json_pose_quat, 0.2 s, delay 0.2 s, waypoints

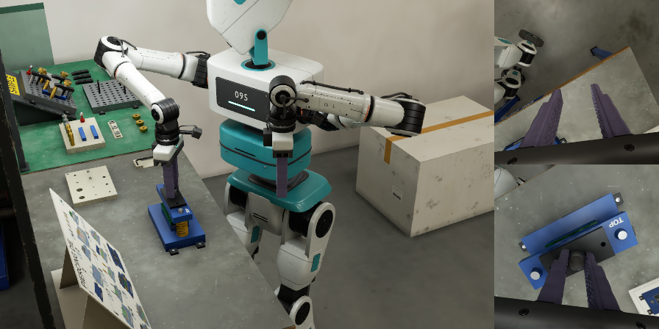R 372 -83 983, 0 0 -100, 89 45 0, 24. L 351 299 1136, 0 0 -100, 78 62 0, 44. Base. Camera 1433 1108 1994, -66 -56 -51, -64 77 -2
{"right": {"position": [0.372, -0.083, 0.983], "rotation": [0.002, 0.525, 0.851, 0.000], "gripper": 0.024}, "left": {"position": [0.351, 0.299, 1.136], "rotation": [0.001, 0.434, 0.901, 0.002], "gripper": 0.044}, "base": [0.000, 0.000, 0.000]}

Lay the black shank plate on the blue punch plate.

{"right": {"position": [0.371, -0.084, 0.981], "gripper": 0.000}, "left": {"position": [0.350, 0.299, 1.136], "rotation": [0.001, 0.438, 0.899, 0.003]}}
